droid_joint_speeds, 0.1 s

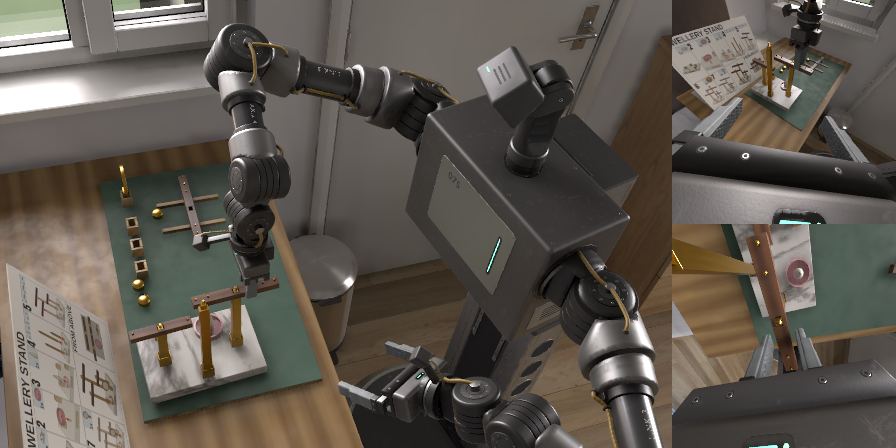R joints 113 25 -113 114 -70 14 6, 483 -175 239, 0 1 -100, -15 -99 -1, 32. L joints 88 67 -79 144 -34 -4 -89, 416 141 357, 33 -83 -46, -94 -30 -13, 110. Torso joints 798. Base. Camera 885 645 1503, -38 -53 -76, -87 49 9

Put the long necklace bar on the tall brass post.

[0.20, 0.00, -0.01, 0.05, -0.09, 0.16, 0.28, 0.71, -0.01, 0.00, 0.00, -0.01, 0.01, 0.01, -0.02, 0.00, 0.001, 0.000, 0.000, 0.00]
